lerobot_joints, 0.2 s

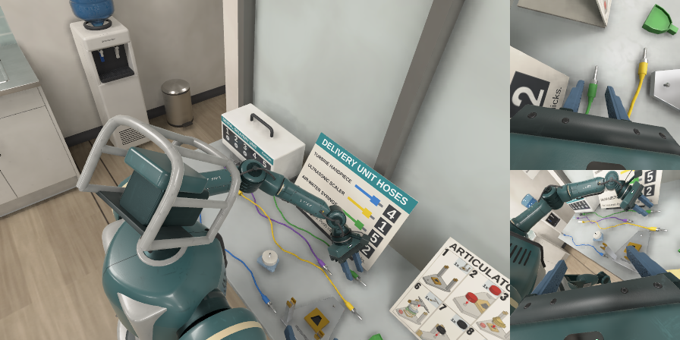R joints -16 31 53 142 -63 98 -9, 254 -250 250, 35 85 -41, 76 -51 -41, 110. L joints 82 2 -112 49 -51 40 -56, 583 -92 27, 10 -58 -80, -99 -12 -4, 40. Torso joints 439. Base. Camera -26 -436 1035, 38 63 -68, 87 -50 3
{"right_j1.pos": -15.6, "right_j2.pos": 31.0, "right_j3.pos": 53.3, "right_j4.pos": 141.9, "right_j5.pos": -62.7, "right_j6.pos": 97.6, "right_j7.pos": -8.6, "right_grip.pos": 100, "left_j1.pos": 82.1, "left_j2.pos": 1.7, "left_j3.pos": -112.3, "left_j4.pos": 48.8, "left_j5.pos": -50.6, "left_j6.pos": 40.3, "left_j7.pos": -55.5, "left_grip.pos": 36, "t1.pos": 439.3, "forward.pos": 0.0, "left.pos": 0.0, "turn_left.pos": 0.0}

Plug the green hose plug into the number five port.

{"right_j1.pos": -15.6, "right_j2.pos": 30.9, "right_j3.pos": 53.3, "right_j4.pos": 141.9, "right_j5.pos": -62.7, "right_j6.pos": 97.6, "right_j7.pos": -8.6, "right_grip.pos": 100, "left_j1.pos": 81.3, "left_j2.pos": 0.9, "left_j3.pos": -112.1, "left_j4.pos": 47.3, "left_j5.pos": -50.6, "left_j6.pos": 40.3, "left_j7.pos": -56.2, "left_grip.pos": 36, "t1.pos": 439.3, "forward.pos": -0.1, "left.pos": -0.2, "turn_left.pos": 0.0}
